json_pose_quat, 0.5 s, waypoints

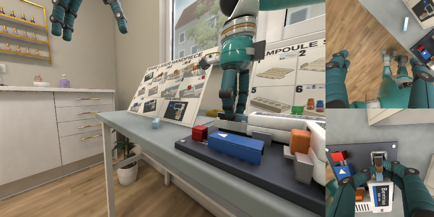R 440 -109 61, 3 -2 -100, 78 -63 3, 11, tips 0 -16 145, 12 12 146, -12 12 146. L 407 205 241, 0 0 -100, 0 -100 0, 126, tips 0 75 145, 12 -74 147, -12 -74 147. Base. Camera 175 13 96, 98 14 -12, 14 -99 0
{"right": {"position": [0.440, -0.109, 0.061], "rotation": [0.015, 0.902, 0.432, 0.008], "gripper": 0.011, "thumb": [0.000, -0.016, 0.145], "index": [0.012, 0.012, 0.146], "middle": [-0.012, 0.012, 0.146]}, "left": {"position": [0.407, 0.205, 0.241], "rotation": [0.000, 1.000, 0.000, 0.000], "gripper": 0.126, "thumb": [0.000, 0.075, 0.145], "index": [0.012, -0.074, 0.147], "middle": [-0.012, -0.074, 0.147]}, "base": [0.000, 0.000, 0.000]}

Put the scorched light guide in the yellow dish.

{"right": {"position": [0.439, -0.107, 0.103], "rotation": [0.015, 0.902, 0.432, 0.009], "gripper": 0.000, "thumb": [0.000, -0.002, 0.139], "index": [0.012, 0.002, 0.142], "middle": [-0.012, 0.002, 0.143]}}
